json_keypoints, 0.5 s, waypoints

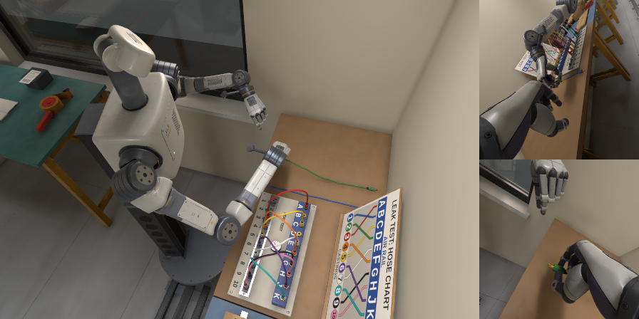R 471 140 71, -9 13 -99, 35 93 9, 0, tips 18 35 105, 19 57 107, 7 43 65, -10 40 58, -21 40 53. L 401 298 117, 29 -17 -94, -28 93 -25, 17, tips 15 -24 124, 16 -69 126, 7 -44 74, -10 -40 66, -21 -39 59. Base. Camera 444 -677 1203, -9 58 -81, 100 4 -8
{"right": {"points": [482.2, 124.2, 189.9, 467.5, 130.2, 70.5, 474.6, 149.3, 72.3], "thumb": [17.8, 34.6, 105.4], "index": [18.6, 56.9, 107.4], "middle": [6.8, 43.3, 64.8], "ring": [-9.5, 40.3, 58.1], "little": [-21.2, 40.2, 52.6]}, "left": {"points": [366.9, 317.8, 230.5, 395.9, 314.6, 112.6, 406.4, 280.5, 121.9], "thumb": [14.8, -24.5, 124.5], "index": [15.5, -69.1, 125.6], "middle": [6.7, -43.7, 74.4], "ring": [-9.7, -40.3, 65.8], "little": [-21.3, -38.7, 59.4]}, "base": [0.0, 0.0, 0.000]}

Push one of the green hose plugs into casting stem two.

{"right": {"points": [458.5, 67.8, 265.0, 482.5, 76.9, 147.3, 484.7, 96.4, 151.0], "thumb": [20.6, 53.9, 94.3], "index": [22.6, 37.6, 95.2], "middle": [6.8, 44.3, 62.8], "ring": [-10.5, 41.8, 56.2], "little": [-21.2, 41.2, 51.1]}, "left": {"points": [453.1, 281.8, 232.8, 472.7, 279.0, 113.0, 487.4, 246.1, 121.9], "thumb": [15.0, -24.4, 124.5], "index": [15.5, -69.2, 125.5], "ring": [-9.8, -39.8, 66.1], "little": [-21.0, -38.7, 59.6]}}
